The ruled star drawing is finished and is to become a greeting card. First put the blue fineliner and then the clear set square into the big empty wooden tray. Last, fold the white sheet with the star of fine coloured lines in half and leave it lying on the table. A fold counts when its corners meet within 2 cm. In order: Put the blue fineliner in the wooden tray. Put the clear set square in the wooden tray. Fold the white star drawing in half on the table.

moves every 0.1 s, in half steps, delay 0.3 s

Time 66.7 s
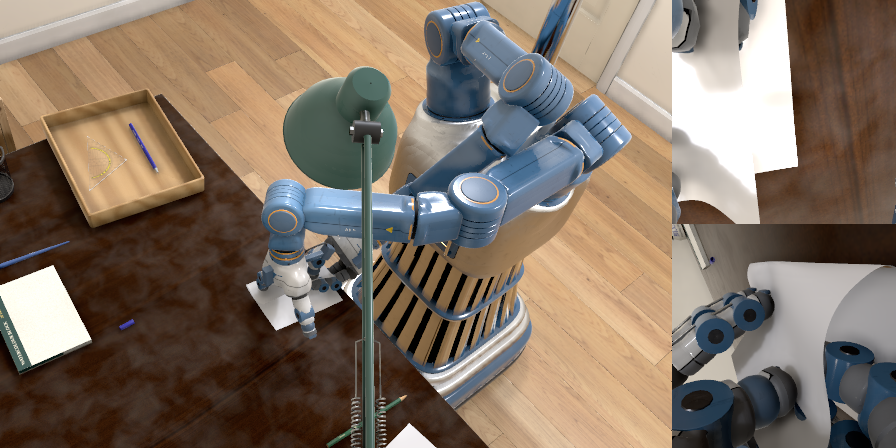C551 R529785451424545453553585495000t500495611i515518617m484507617e613698493 L517784433512597481550478416115t500572616i515430618m485430617e588726447

R502500501500498500500 L503500499500498500500
R503500502500494500500 L506500501500494500500
R504498505499492502500 L509498501500492500500
R503498506499490502500 L509498501500490500500
R503500506500488500500 L511498502500488500500
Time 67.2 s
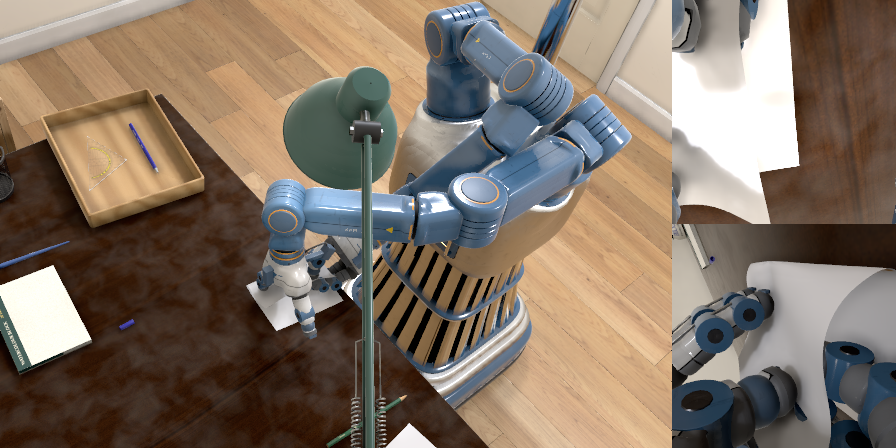C551 R529785451424545453553585495000t500495611i515518617m484507617e613698493 L517784433512597481550478416115t500572616i515430618m485430617e588727447

R504500505500488500500 L509500501500490500500
R504500505500492500500 L507500500500492500500
R502500504500494500500 L507498500500494500500
hold
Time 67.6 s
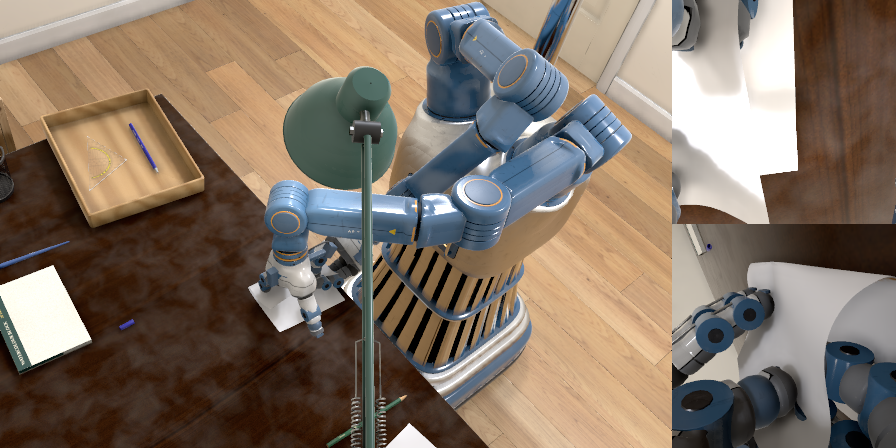C551 R530785452428544447553585499000t500495611i515518617m484507617e609696493 L519784434513597482557478421115t500572616i515430618m485430617e589726445

R502498501
hold
hold
R500500500 L499508502
